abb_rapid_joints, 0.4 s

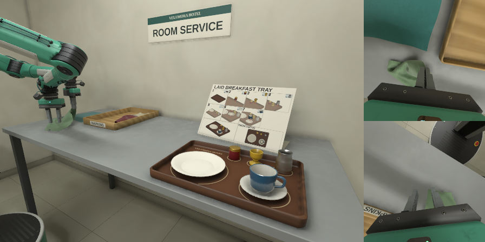R joints 59 46 -98 121 -125 77 43, 394 -174 73, -1 0 -100, -62 78 0, 34. L joints 62 7 -84 78 -117 87 73, 568 -68 111, 0 -1 -100, 4 -100 1, 2. Torso joints 794. Base. Camera -118 -1288 335, 83 49 -25, 51 -86 0
T_ROB_R: MoveAbsJ [58.8,45.8,-98.0,121.1,-125.2,76.8,42.6], vmax, fine, tool0;
T_ROB_R: g_MoveTo 34.4;
T_ROB_L: MoveAbsJ [62.4,6.7,-83.8,78.2,-117.3,86.6,72.7], vmax, fine, tool0;
T_ROB_L: g_MoveTo 1.9;
Set_torso [793.5];
Set_base [0.0,0.0,0.0];

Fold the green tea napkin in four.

T_ROB_R: MoveAbsJ [58.4,44.8,-97.7,120.3,-125.6,77.0,44.2], vmax, fine, tool0;
T_ROB_L: g_MoveTo 0.1;
Set_base [0.0,0.1,0.0];
